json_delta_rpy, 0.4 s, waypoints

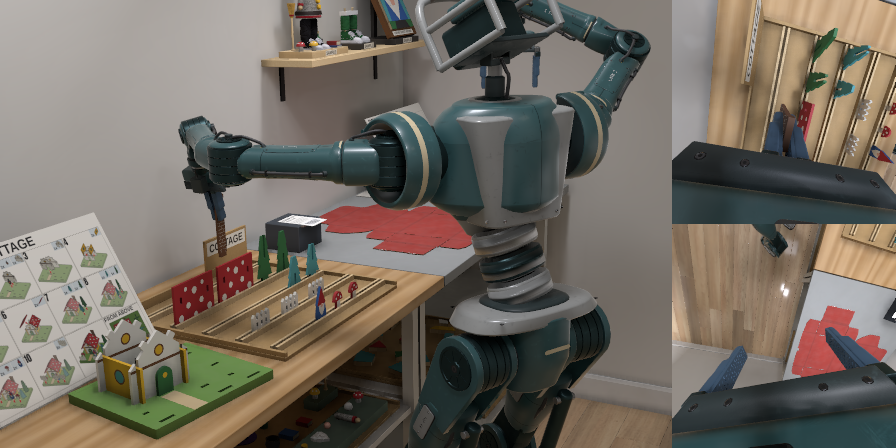R 361 -328 1257, 0 0 -100, 58 82 0, 110. L 584 353 995, 11 -24 -96, -88 -47 2, 6. Base. Camera -1316 1148 1510, 83 -49 -26, -51 -86 -3

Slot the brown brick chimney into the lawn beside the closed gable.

{"right": {"position": {"x": 0.0, "y": 0.2, "z": 0.1}}, "left": {"position": {"x": -95.4, "y": 109.5, "z": 43.0}, "rotation": {"roll": -1.3, "pitch": 2.7, "yaw": -2.1}, "grip": 0.00}, "base": {"forward": -0.2, "left": 0.0, "turn_left": 0.0}}
